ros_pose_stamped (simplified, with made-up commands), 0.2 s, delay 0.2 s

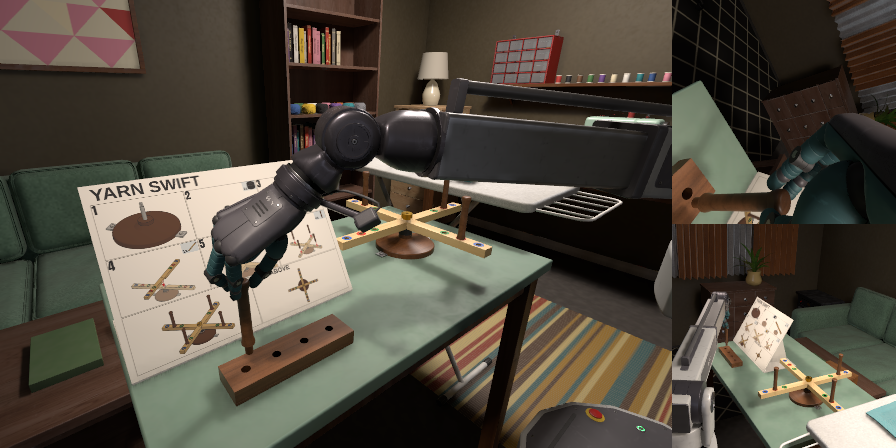R 456 775 164, 44 2 -90, -5 100 0, 15, tips 16 32 122, 24 62 123, 6 63 123, -8 29 72, -17 31 64. Base. Camera 68 926 400, 73 -58 -36, -62 -79 0
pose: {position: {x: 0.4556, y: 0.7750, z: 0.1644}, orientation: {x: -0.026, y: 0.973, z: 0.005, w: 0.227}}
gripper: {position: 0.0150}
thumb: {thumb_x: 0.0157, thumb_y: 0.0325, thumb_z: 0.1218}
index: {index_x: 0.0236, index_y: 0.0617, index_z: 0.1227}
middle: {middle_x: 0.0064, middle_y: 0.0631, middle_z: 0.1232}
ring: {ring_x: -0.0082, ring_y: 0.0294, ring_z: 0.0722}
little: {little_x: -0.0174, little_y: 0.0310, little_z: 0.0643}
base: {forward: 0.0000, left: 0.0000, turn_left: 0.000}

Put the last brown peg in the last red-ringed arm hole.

pose: {position: {x: 0.4894, y: 0.6816, z: 0.1914}, orientation: {x: -0.027, y: 0.974, z: 0.005, w: 0.225}}
gripper: {position: 0.0002}
thumb: {thumb_x: 0.0156, thumb_y: 0.0366, thumb_z: 0.1207}
index: {index_x: 0.0235, index_y: 0.0608, index_z: 0.1229}
middle: {middle_x: 0.0063, middle_y: 0.0602, middle_z: 0.1222}
ring: {ring_x: -0.0083, ring_y: 0.0295, ring_z: 0.0708}
little: {little_x: -0.0168, little_y: 0.0311, little_z: 0.0644}
base: {forward: 0.0000, left: -0.0001, turn_left: 0.000}
